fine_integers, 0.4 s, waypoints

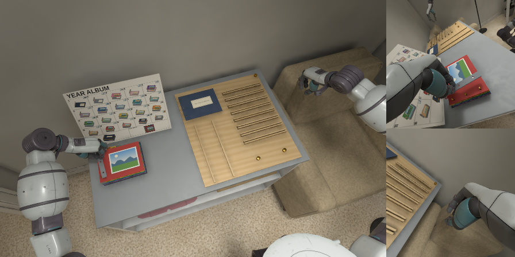R 845 -426 173, 4 -12 -99, 100 8 3, 13, tips 21 42 154, 30 75 154, 6 75 154. L 743 573 121, 1 -2 -100, -17 99 -2, 0, tips 21 -49 154, 30 -65 154, 5 -69 156. Base. Camera 320 239 1080, 43 -9 -90, -22 -98 0
84537,-42648,17324,20546,22278,-928,1294,2134,4163,15364,3029,7498,15442,607,7495,15411,74317,57278,12085,-2663,31250,-288,0,2087,-4881,15360,2984,-6519,15434,545,-6935,15572,0,0,0

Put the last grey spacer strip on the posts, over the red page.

84551,-42657,17335,20551,22284,-932,1287,2133,4174,15363,3027,7574,15417,606,7478,15403,74028,58823,10106,-1307,31465,-168,0,2226,-6165,14952,2955,-5870,15154,584,-6289,15289,12,5,0
